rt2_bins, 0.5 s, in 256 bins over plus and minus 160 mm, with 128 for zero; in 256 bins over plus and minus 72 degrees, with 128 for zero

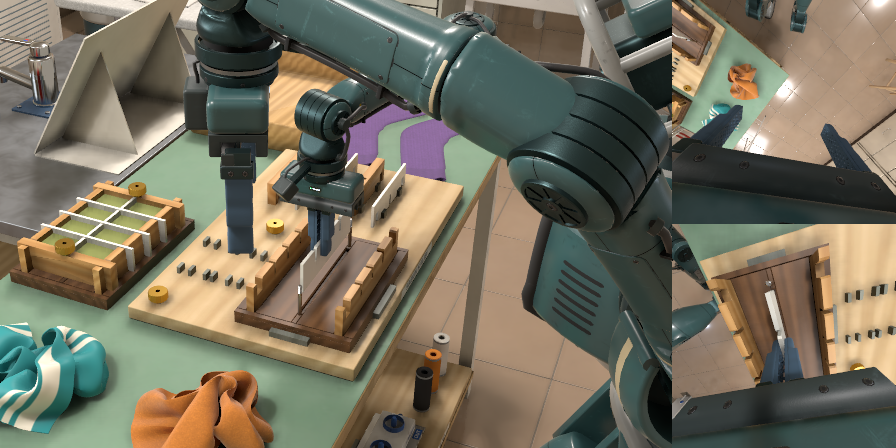R 375 -327 117, -1 0 -100, 90 -43 -1, 4. L 469 117 447, 0 0 -100, 0 100 0, 110. Base. Camera 438 844 867, -6 -85 -52, -100 5 3

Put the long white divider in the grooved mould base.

0 128 128 110 128 128 128 254 128 128 128 128 128 128 0 128 128 128
